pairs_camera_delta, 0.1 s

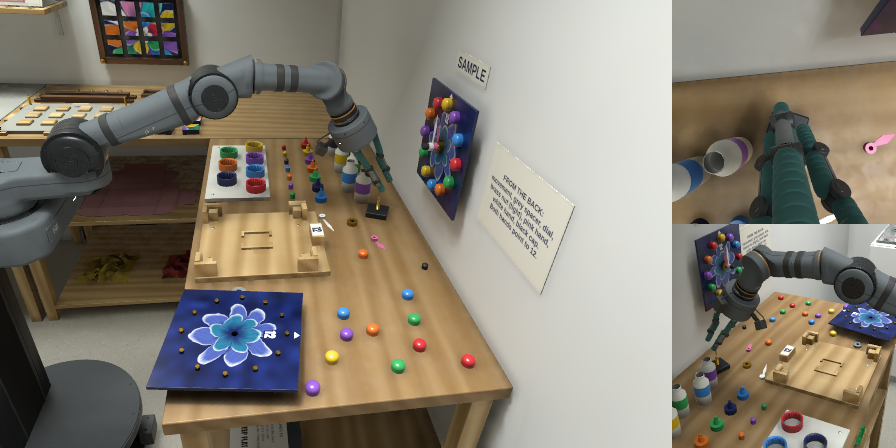R 114 -106 1152, 45 66 60, 68 18 -71, 25. Camera 591, 6 -85 -52

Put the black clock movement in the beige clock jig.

position x=+0 y=+0 z=+1 rotation rx=+0.0 ry=-0.1 rz=+0.1
